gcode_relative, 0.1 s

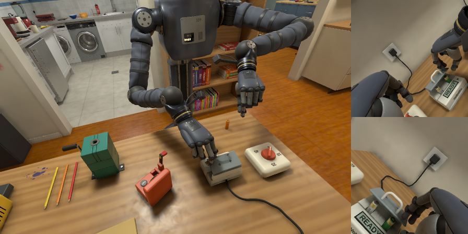R 648 -170 88, 34 9 -94, 91 24 35, 15, tips 15 32 125, 24 62 125, 7 62 126, -10 40 66, -22 39 59. L 566 -4 167, 31 -14 -94, -85 39 -34, 14, tips 15 -26 125, 15 -67 126, 7 -43 74, -10 -40 66, -21 -39 59. Camera 922 -329 513, -75 19 -63, 30 95 -7

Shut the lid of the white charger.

T1 G91 G1 X-1.1 Y0.2 Z-3.0 A0.0 B0.0 C0.0 S14.8
T2 G91 G1 X0.0 Y0.0 Z0.0 A0.0 B0.0 C0.0 S13.9
